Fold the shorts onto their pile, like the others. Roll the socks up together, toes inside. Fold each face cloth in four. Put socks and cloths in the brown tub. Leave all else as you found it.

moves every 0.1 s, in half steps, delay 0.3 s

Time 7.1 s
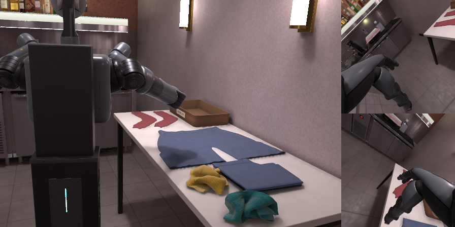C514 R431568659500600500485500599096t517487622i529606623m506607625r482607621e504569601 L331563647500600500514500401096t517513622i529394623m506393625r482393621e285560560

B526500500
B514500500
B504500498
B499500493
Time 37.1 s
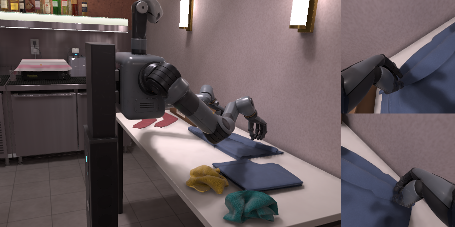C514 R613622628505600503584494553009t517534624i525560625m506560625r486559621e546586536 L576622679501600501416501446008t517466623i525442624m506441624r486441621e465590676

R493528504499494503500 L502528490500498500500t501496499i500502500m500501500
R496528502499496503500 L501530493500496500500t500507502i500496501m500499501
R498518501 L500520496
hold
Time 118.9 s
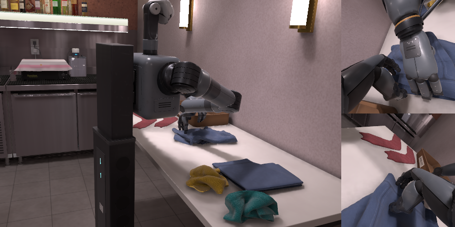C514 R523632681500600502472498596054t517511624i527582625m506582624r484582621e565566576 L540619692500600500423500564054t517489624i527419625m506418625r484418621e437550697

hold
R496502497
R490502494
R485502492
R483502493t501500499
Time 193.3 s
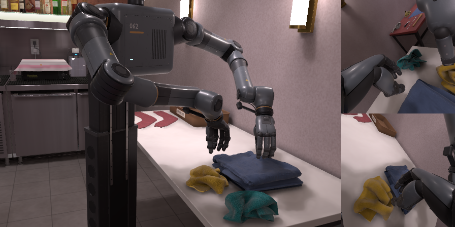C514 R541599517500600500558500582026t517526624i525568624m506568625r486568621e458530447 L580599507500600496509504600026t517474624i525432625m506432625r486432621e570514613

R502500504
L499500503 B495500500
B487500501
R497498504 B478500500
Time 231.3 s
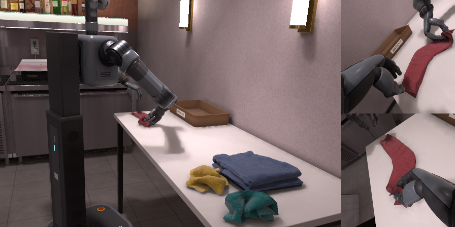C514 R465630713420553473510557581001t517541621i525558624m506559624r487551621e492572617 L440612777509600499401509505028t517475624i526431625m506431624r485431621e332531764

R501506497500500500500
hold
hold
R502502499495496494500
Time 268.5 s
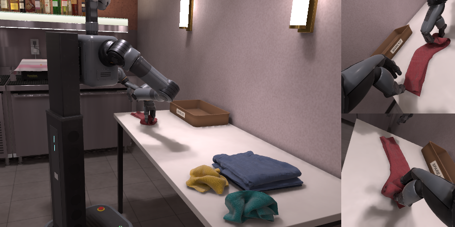C514 R467631721495598481526519594002t517539622i524557625m506558624r487553621e498564625 L440612777509600499401509505028t517475624i526431625m506431624r485431621e332531764

R504494516468494507500
R503496514468494507500
R501498515470496506500
R502500517470496506500
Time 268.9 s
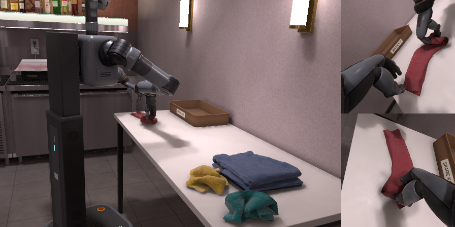C514 R468629723490589455520546587002t517539622i524557625m506558624r487553621e498560638 L440612777509600499401509505028t517475624i526431625m506431624r485431621e332531764

R504500516469494505500
R502502517469492505500
R502504517469492505500
R502504517469494505500
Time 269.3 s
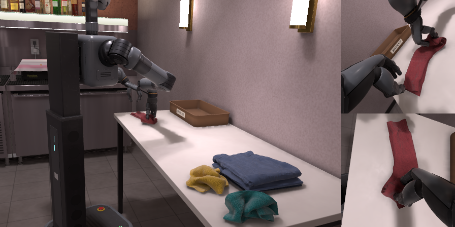C514 R468628725488575435514566573002t517539622i524557624m506558624r487553621e493557653 L440612777509600499401509505028t517475624i526431625m506431624r485431621e332531764

R501504515473494505500
R502506513479496502500
R503504510480496501500
R503500505
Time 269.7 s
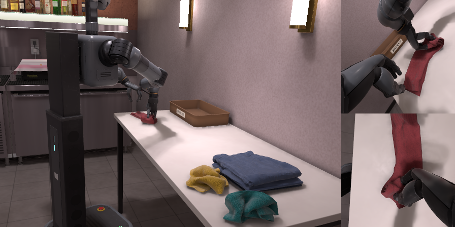C514 R468628728489556418507583556002t517540622i524557624m506558624r487553621e481554668 L440612777509600499400509505028t517475624i526431625m506431624r485431621e332531764

hold
hold
R504502498500500500500
hold
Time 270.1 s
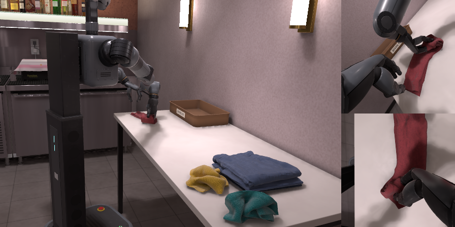C514 R468628730491544411504590544001t517540622i524557624m506558624r487553621e463551680 L440612777509600499401509505028t517475624i526431625m506431624r485431621e332531764

hold
hold
hold
hold
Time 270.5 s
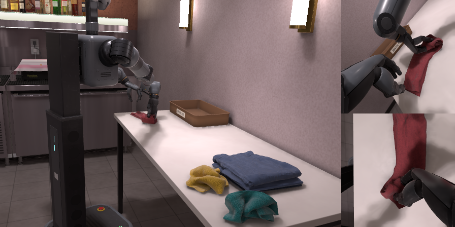C514 R469629730491544411504590544001t517540622i524557624m506558624r487553621e462551681 L440612777509600499401509505028t517475624i526431625m506431624r485431621e332531764

R501500502504500500500t502512496e529496492
R499502503511498499500t501506498i500496498m500499500r500502500e555496481
R502502504513498498500t500498500i500500499m500501500r499505500
R500502504514498497500t500494501i500503500m500503501r499508500
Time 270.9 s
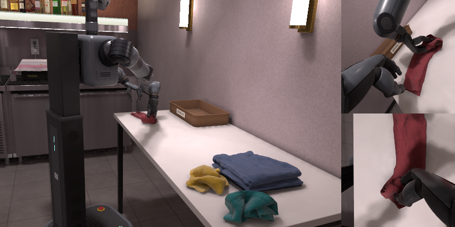C514 R468629730491544411504590544001t517540622i524557624m506558624r487553621e463551681 L440612777509600499401509505028t517475624i526431625m506431624r485431621e332531764

R500502504519500497500t500492501i500505500m500505500r499507500e553494471
R501500506526500498500t500493501m500504501
R501498506529500499500t500494500i500505500m500504500r500504500
R501498506530500498500t500497500i500502500
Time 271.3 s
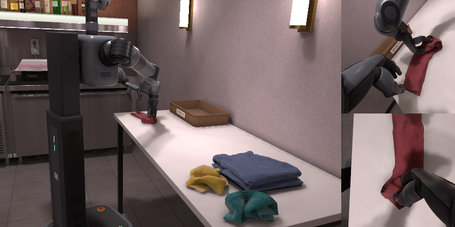C514 R469629731493552415505585552005t517537623i525558624m506559624r487557621e473551676 L440612777509600499401509505028t517475624i526431625m506431624r485431621e332531764

R501498506532500497500t500497500i500504500m500504500r500505500
R499498507532500497500
R499498507530500498500t500496500i500504500m500504500r500505500
R501498506530500498500t500497500m500502500r500502500
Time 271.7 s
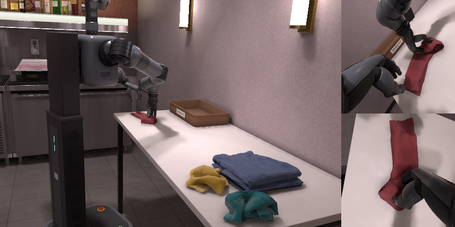C514 R469630734494569427506573568018t517529623i525564624m506564624r486563621e486550668 L440612777509600499401509505028t517475624i526431625m506431624r485431621e332531764

R502500504530500498500t500495500i500504500m500504500r500504500
R500500504530500498500t500497500i500502500m500502500r500502500
R500500504530500498500t500495500i500504500m500505500r500505500
R501500506530500498500t500498500i500502500m500502500r500502500
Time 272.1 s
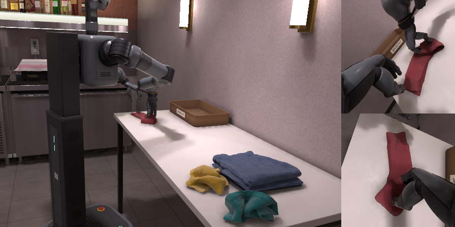C514 R469630736496584446507554584025t516526624i525568624m506568625r486568621e494551658 L440612777509600499401509505028t517475624i526431625m506431624r485431621e332531764

R501502506528500497500t500495500i501506500m500506500r500505500
R501502506526500498500t500498500i500502500m500502500r500502500e511510468
R500502504524500499500t500494500i501506500m500506500r499506500
R498500501520500499500t500498500i500502500m500502500r500502500
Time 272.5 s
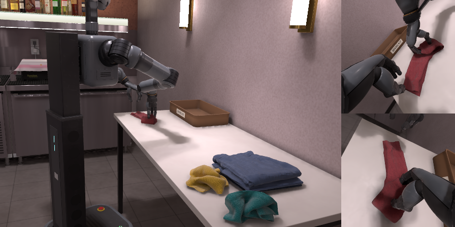C514 R469630738497593464508536593032t516522624i526571624m506571625r485571621e498553648 L440612777509600499401509505028t517475624i526431625m506431624r485431621e332531764

R500492500513500498500t501493500i501506500m500506500r499506500
R500482500t501498500i500502500m500501500r500502500
R500472500t500494500i501506500m500506500r499506500
R502466499
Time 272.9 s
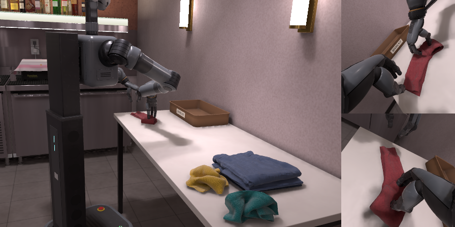C514 R469630740499599484508516598043t516518624i526577624m506577625r485577621e500556641 L440612777509600499401509505028t517475624i526431625m506431624r485431621e332531764

R501476497t500496500
hold
hold
hold
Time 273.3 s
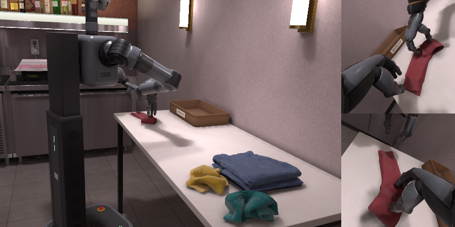C514 R469625740499599486508514599053t517513624i527582624m506582625r484582621e501554640 L440612777509600499401509505028t517475624i526431625m506431624r485431621e332531764

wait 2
R501500497500502500500 B500500501
R500500496 L498500501 B501500503
R499500494 L494500501 B503500505
R499500494 L493500504500498500500 B504500508
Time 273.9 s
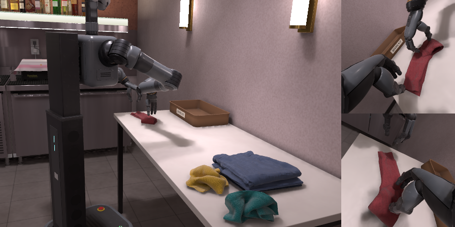C514 R469624739499599486508514599056t517511624i527583624m506583625r484583621e502554640 L440612777509600499401509505028t517475624i526431625m506431624r485431621e332531764

R500500491500502500500 L491500504 B504500510
R500500487 L491500504500498500500 B505500511
R500500482500504500500 L492500502 B506500512
R503500479 L494500501500498500500 B507500514
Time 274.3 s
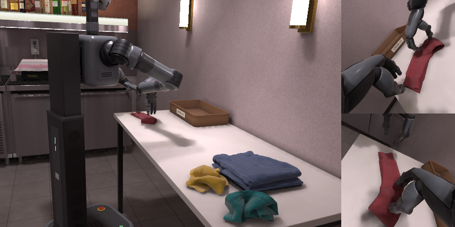C514 R468624740500599486508514599056t517511624i527583624m506583625r484583621e503554641 L438612779509600499400509502028t517475624i526431625m506431624r485431621e330530764

R504500478500504500500 L495500503 B507500516
R504500476501506502500 L493500504500498500500 B508500517
R506500472498506501500 L492500502 B509500519
R509500469500506500500 L494500501 B509500520
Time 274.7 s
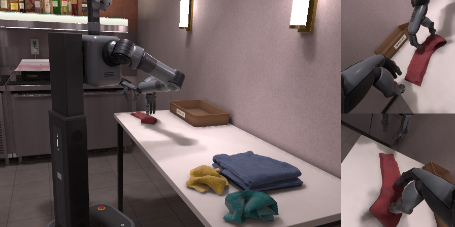C514 R467624741500599486507514599056t517511624i527583624m506583625r484583621e506554643 L434612783509600500400509498028t517475624i526431625m506431624r485431621e327529763

R509500469500508500500 L494500501500498500500 B510500521
R510500466500508500500 B510500521
R511500463500508500500e510494470 L498498501 B511500523
R510502462498508501500 L496500502 B511500523
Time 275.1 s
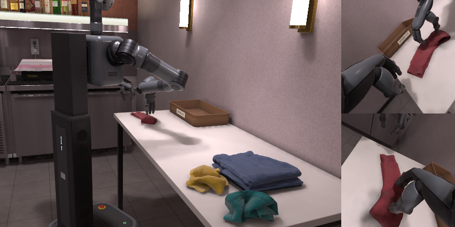C514 R466624741499599486505514599056t517511624i527583624m506583625r484583621e510555646 L426612789509600500401509491028t517475624i526431625m506431624r485431621e323528761

R510500462498508501500 L496500500 B511500524
R512500461500508500500 L496500500 B511500524
R513500460500508500500 B512500524
R515500459500510500500 B512500524
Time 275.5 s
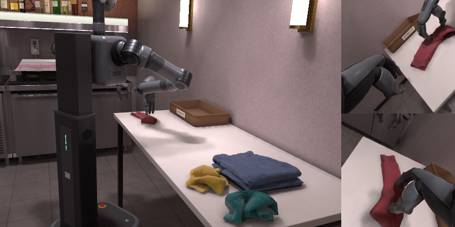C514 R466624742499599486505514599056t517511624i527583624m506583625r484583621e516554651 L419612794509600501402509483028t517475624i526431625m506431624r485431621e318527760

R513500460500510500500 L500500500500498500500 B511500524
R513500460499510498500 B511500524
R513500460499508498500 B511500524
R514500462498508501500 L500500500 B511500523
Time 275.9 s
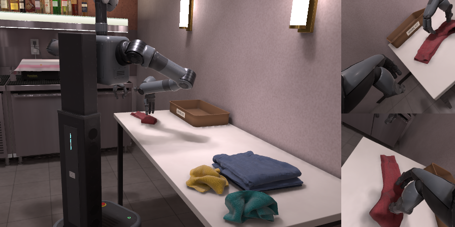C514 R466624742499599486505514599056t517511624i527583624m506583625r484583621e521554655 L412612800509600502403509476028t517475624i526431625m506431624r485431621e314526757

R515500463498510501500 L503500501 B510500522
R513500464500510500500 L507500501500502500500 B510500520
R513500464500508500500 B509500519
R514500466500508500500 L504500500 B509500518
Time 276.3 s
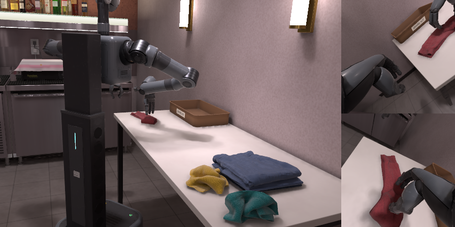C514 R466624742499599486504514599056t517511624i527583624m506583625r484583621e525553659 L404612804509600502406509468028t517475624i526431625m506431624r485431621e309526755

R511500468500508500500 L504500500 B508500517
R511500472500506500500e506486477 L504500500501502502500 B507500516
R512500474500506500500 L506500499 B507500514
R511500477500506500500 L506498499 B506500512
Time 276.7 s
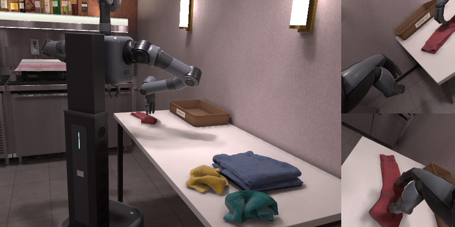C514 R466624742499599486505514599056t517511624i527583624m506583625r484583621e529552662 L399612808509600503407509464028t517475624i526431625m506431624r485431621e306527753

R509502478498506501500 L507500501500502500500 B505500510
R509500482499504498500 L509500500 B504500508
R508500485499504498500 L509500500 B503500506
R507500487500504500500 L509500500500502500500 B502500504
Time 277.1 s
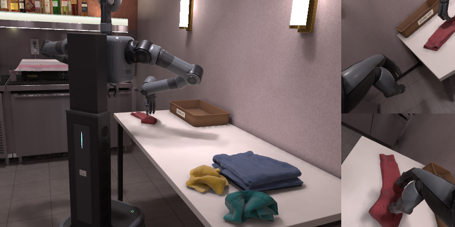C514 R467624742499599486506514599056t517511624i527583624m506583625r484583621e532549665 L396612810508600503408508461028t517475624i526431625m506431624r485431621e304528752

R507498492 L507500501 B501500503
R504498496500502500500 L507498501
R503500496 L508498498500502500500
R503500496 L508500498
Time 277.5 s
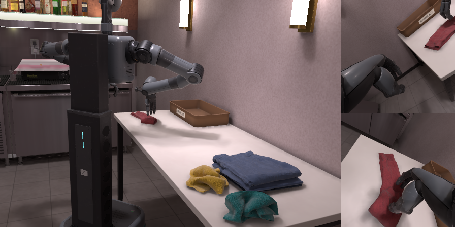C514 R468624741499599486507514599056t517511624i527583624m506583625r484583621e533548665 L396612811508600503408509461028t517475624i526431625m506431624r485431621e304530752

L504500500
R502500499
hold
R500500500500502500500 L500500500
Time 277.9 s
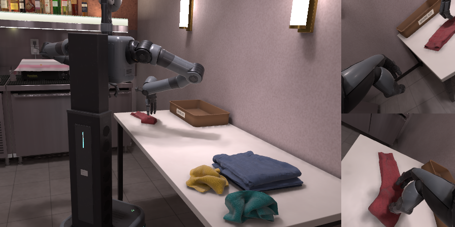C514 R469624740499599486507514599056t517511624i527583624m506583625r484583621e533548665 L397612811508600503408509462028t517475624i526431625m506431624r485431621e304531752

hold
hold
R498500492t500497500i500502500m500502500r500503500 L502500495499506498500
R499500485503500501500t500498500r500502500 L502500490501514497500
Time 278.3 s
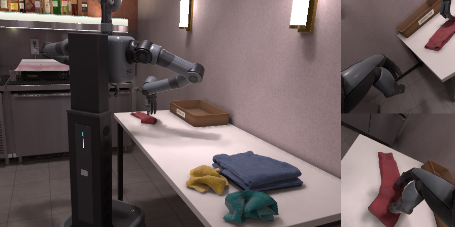C514 R469624740499599486508514599056t517511624i527583624m506583625r484583621e533548665 L397612811508600503408509462028t517475624i526431625m506431624r485431621e305531752

R500500482504502500500t500495500i500504500m500504500r500504500 L503500487503516496500
R498500483t500498500i500502500m500502500r500502500 L504500487503516496500
R495500482502502499500t500495500i500505500m500505500r500505500 L505502484501516497500
R498500483502502499500t500498500i500502500m500502500r500502500 L505502484500516496500
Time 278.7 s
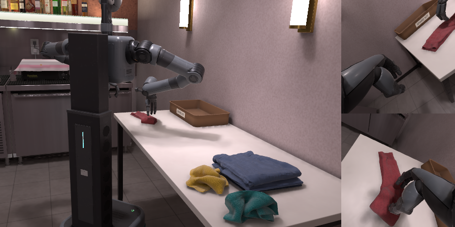C514 R469624738499599487509513599059t517509624i527584624m506585625r484585621e533547663 L398612810509600503406510468028t517475624i526431625m506431624r485431621e305530753

R499502485504502500500t500494500i501506500m500506500r499505500 L504502482500516496500
R499504485t500498500i500502500m500502500r500502500 L504502480500518496500
R500510482504502500500t500494500i501506500m500506500r499506500 L506502477500520496500
R498516483506502499500t500498500i500502500m500502500r500502500 L505502475499522494500
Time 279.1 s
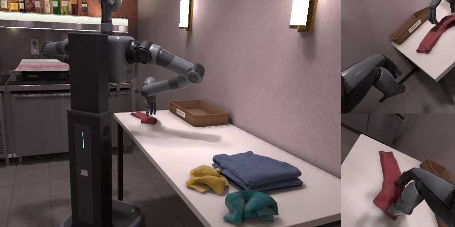C514 R468624734499599489510511599067t517505624i527588624m506589625r484589621e533547659 L399613806513599503403513479028t517475624i526431625m506431624r485431621e305529753

R497520486508502498500t500494500i500505500m500505500r499505500 L506500477501524493500
R499520489509502500500t500498500i500502500m500502500r500502500 L505502479501522493500
R499518494509502500500t500498500m500502500r500502500 L503502483498516496500
R501518497511502499500t500501500i500499500 L503500487499512498500
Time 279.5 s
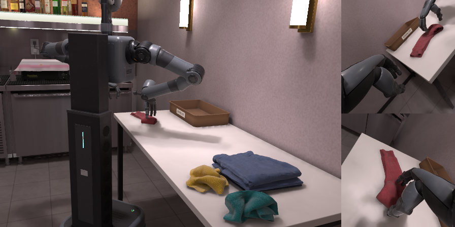C514 R468626731499600494512506599077t517500624i528593624m506593625r483593621e532548655 L400613801517598501402517494028t517475624i526431625m506431624r485431621e305530753

R500518500511502499500 L504502489500510500500
R502516499510500497500t500502500m500499500r500499499 L503502492500510500500
R500516500510500497500t500504501i500497501r501493499 L502500495499510498500
R499516498511502499500t500501500i500499500r500499500 L501500497499510498500
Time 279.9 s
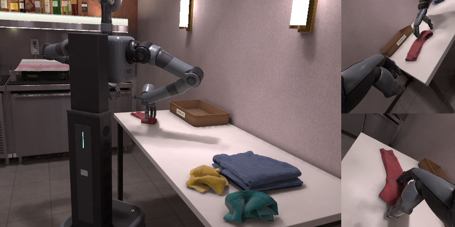C514 R468630730500600501513499599081t517498624i528595625m506596625r483595622e530551652 L401613798520598499402520506028t517475624i526431625m506431624r485431621e305533753

R499510498m500499500 L499500498
hold
hold
Rt500499500
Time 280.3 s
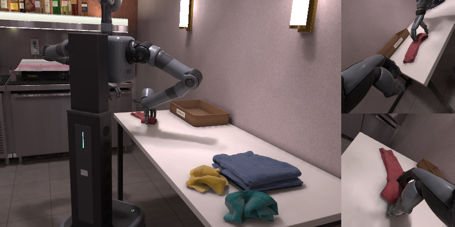C514 R468634730501600508514492599077t517501624i528593625m506595625r483592621e529553649 L401614797521598497403521513028t517475624i526431625m506431624r485431621e306535753

hold
Rt500502500i500498500m500497500r500498500
Ri500497500m500499500r501494500
R502500499502500499500t500508501i500495501m500498500
Rt500503500i500497500m500496500r500498500
R500500500t500501500i500498500m500499500r500497500
Rt500505500i500496500m500498500r500497500
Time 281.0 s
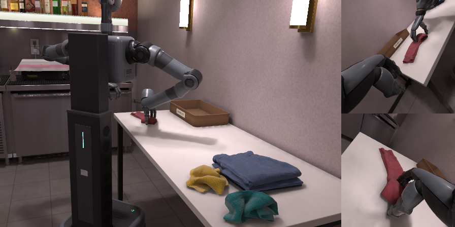C514 R468634730501600509514491599074t517501624i528591625m506593625r484591621e529554649 L401613796521598497403521513028t517475624i526431625m506431624r485431621e306535753

R500500500502500499500t500501500m500496500r500496500
Rt500502500i500495500m500495500r500497500
Rt500502500i500496500m500495500r500495500
Ri500496500m500495500
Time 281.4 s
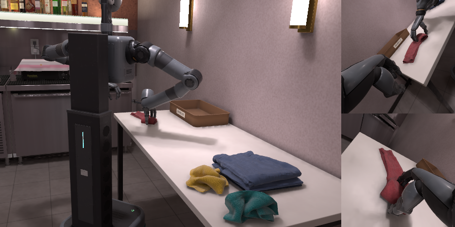C514 R468634730502600510514490599067t517506624i527588625m506591625r484587621e528554649 L401613797521598497403521513028t517475624i526431625m506431624r485431621e306535753

R500500500503500501500t500504500i500495500m500495500r500495500
Rt500507500m500495500r500496500
Rt500504500i500495500m500495500r500495500
R501500502t500508500i500495500m500495500
